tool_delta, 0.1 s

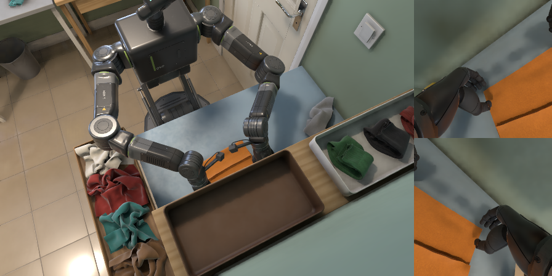R -12 992 176, -3 100 5, 52 6 -85, 39, tips 15 20 124, 21 74 125, 4 73 125, -12 75 122, -28 76 109. L 179 992 291, -3 100 4, -51 -5 86, 38, tips 15 -20 124, 21 -74 125, 4 -73 125, -13 -74 122, -28 -76 109. Base. Camera 1043, -3 92 40, 100 3 0

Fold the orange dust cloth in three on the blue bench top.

R501510511499500500501t500500500i500500500m500500500r500500500l500500500 L500491509500500500499t500500500i500500500m500500500r500500500l501500500 B500500500
